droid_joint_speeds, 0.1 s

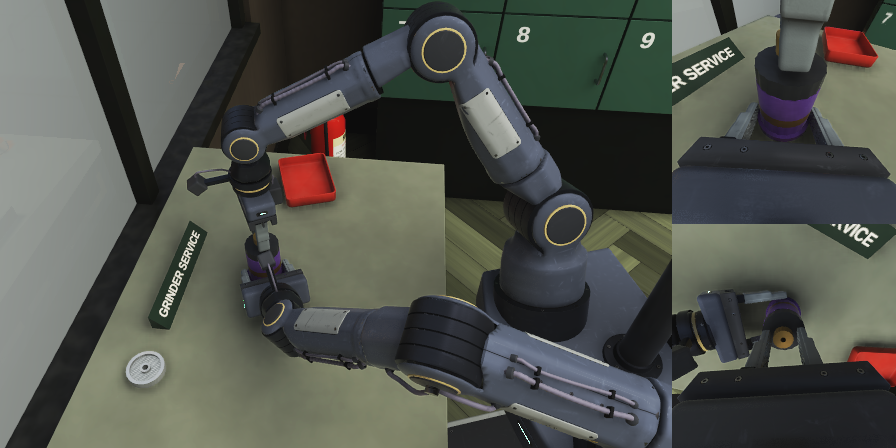R joints 2 32 -12 79 -15 66 166, 524 -340 106, 0 0 -100, 13 -99 0, 35. L joints -30 81 5 61 77 31 57, 523 -333 15, 8 -90 -42, -100 -9 0, 68. Torso joints 502. Base. Camera 540 377 845, -15 -69 -71, -97 22 -1

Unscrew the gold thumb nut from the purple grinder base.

[0.00, 0.00, 0.00, 0.00, 0.00, 0.00, 0.00, 1.00, 0.00, 0.00, 0.00, 0.00, 0.00, 0.00, 0.00, 0.47, 0.000, 0.000, 0.000, 0.00]
